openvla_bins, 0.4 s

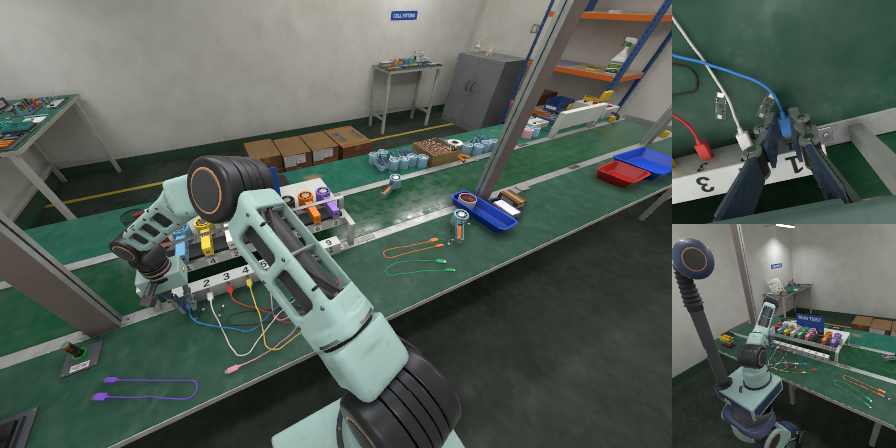R -441 240 739, -1 72 69, -91 28 -30, 15. Base. Camera 717, 0 -74 -67

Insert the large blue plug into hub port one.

125 123 133 128 128 128 13 128 128 128
